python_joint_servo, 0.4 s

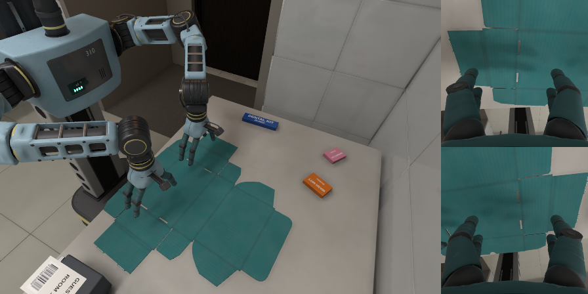R joints 107 37 -110 88 -76 81 -33, 525 -180 93, 0 1 -100, -17 -98 -1, 112, tips 19 -66 131, 19 66 131, -19 66 131, -19 -66 131. L joints 105 13 -110 73 -71 80 -36, 529 43 85, -1 1 -100, -2 -100 -1, 112, tips 19 66 131, 19 -66 131, -19 -66 131, -19 66 131. Torso joints 584. Base. Camera 865 -425 684, -33 61 -72, 86 50 4
right.servo_j([1.872, 0.654, -1.915, 1.535, -1.322, 1.422, -0.575])
right.gripper.move(0.112)
right.move_thumb(0.019, -0.066, 0.131)
right.move_index(0.019, 0.066, 0.131)
right.move_middle(-0.019, 0.066, 0.131)
right.move_ring(-0.019, -0.066, 0.131)
left.servo_j([1.836, 0.235, -1.917, 1.277, -1.235, 1.399, -0.629])
left.gripper.move(0.112)
left.move_thumb(0.019, 0.066, 0.131)
left.move_index(0.019, -0.066, 0.131)
left.move_middle(-0.019, -0.066, 0.131)
left.move_ring(-0.019, 0.066, 0.131)
torso.move(0.584)
base.move(0.000, 0.000, 0.000)

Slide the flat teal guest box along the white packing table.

right.servo_j([1.775, 0.651, -1.982, 1.516, -1.386, 1.300, -0.741])
left.servo_j([1.734, 0.181, -1.957, 1.232, -1.296, 1.296, -0.612])
